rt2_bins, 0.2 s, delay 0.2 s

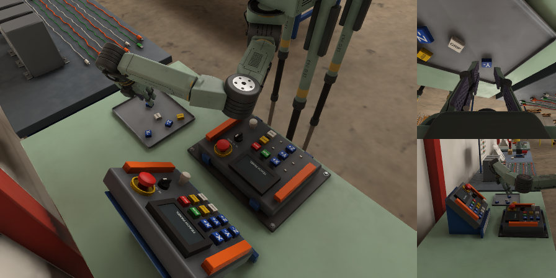R 645 -168 54, -36 -20 -91, 47 -88 0, 31. Base. Camera 962 545 716, -41 -49 -77, -74 67 -3

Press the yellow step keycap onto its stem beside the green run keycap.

0 130 129 132 128 128 128 190 128 128 128
